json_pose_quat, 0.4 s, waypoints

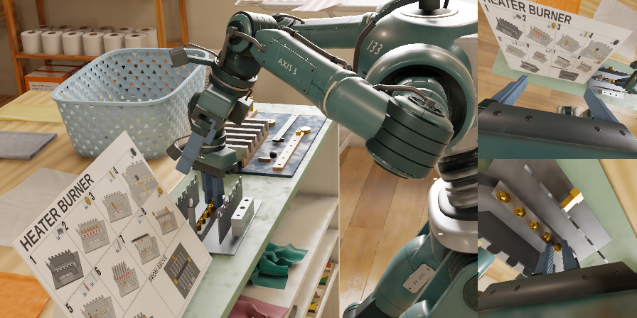R 458 -35 38, 1 0 -100, 82 -57 0, 17. L 386 336 314, 47 -3 -88, -7 -100 -1, 110. Base. Camera 88 1441 792, 19 -90 -40, -98 -18 -5
{"right": {"position": [0.458, -0.035, 0.038], "rotation": [0.000, -0.885, -0.466, -0.003], "gripper": 0.017}, "left": {"position": [0.386, 0.336, 0.314], "rotation": [0.005, 0.970, -0.034, 0.242], "gripper": 0.110}, "base": [0.000, 0.000, 0.000]}

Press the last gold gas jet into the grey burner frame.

{"right": {"position": [0.457, -0.036, 0.048], "rotation": [0.003, -0.885, -0.466, -0.001], "gripper": 0.027}, "left": {"position": [0.386, 0.337, 0.315], "rotation": [0.006, 0.970, -0.032, 0.242]}}
